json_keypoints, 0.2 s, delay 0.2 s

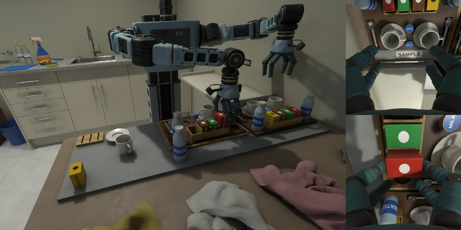R 450 116 93, 0 -1 -100, -100 -1 0, 47, tips 18 -30 131, 19 33 131, -19 27 131, -19 -27 131. L 390 398 222, 0 0 -100, -5 -100 0, 79, tips 19 48 131, 19 -47 132, -19 -48 131, -19 48 131. Base. Camera 984 -259 420, -86 25 -45, 30 95 -4
{"right": {"points": [450.2, 116.9, 213.4, 483.0, 115.8, 93.2, 416.3, 115.4, 93.5], "thumb": [18.2, -30.0, 131.1], "index": [18.6, 32.9, 131.2], "middle": [-18.6, 27.4, 130.6], "ring": [-18.6, -27.3, 130.5]}, "left": {"points": [389.3, 397.7, 342.3, 387.3, 348.4, 222.2, 392.0, 447.6, 222.4], "thumb": [18.6, 48.2, 131.2], "index": [18.6, -47.4, 131.6], "middle": [-18.6, -48.1, 131.3], "ring": [-18.6, 47.7, 131.2]}, "base": [0.0, 0.0, 0.000]}

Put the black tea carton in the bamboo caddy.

{"right": {"points": [450.5, 116.8, 195.4, 475.7, 115.6, 75.3, 424.1, 115.3, 75.5], "thumb": [18.2, -27.0, 130.8], "index": [18.6, 27.9, 130.9], "middle": [-18.6, 27.5, 130.6], "ring": [-18.6, -27.4, 130.5]}, "left": {"points": [389.4, 397.5, 342.3, 387.4, 348.2, 222.2, 392.1, 447.5, 222.5], "thumb": [18.6, 48.2, 131.8], "index": [18.6, -46.9, 131.4], "middle": [-18.6, -48.4, 131.3], "ring": [-18.6, 48.4, 131.2]}}
